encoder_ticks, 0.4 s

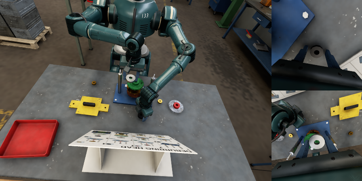R joints 99 8 -88 78 -81 95 -110, 470 24 218, -1 0 -100, 1 -100 0, 51. L joints 89 16 -115 62 -78 67 -15, 568 115 13, 0 0 -100, 86 51 0, 59. Torso joints 430. Base. Camera 949 25 713, -63 5 -78, -7 99 12
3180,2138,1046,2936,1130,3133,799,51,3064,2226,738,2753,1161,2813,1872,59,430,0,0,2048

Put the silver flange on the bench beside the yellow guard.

3138,2255,1019,2943,1088,3104,684,40,3137,2249,736,2817,1192,2848,1765,63,430,0,0,2048
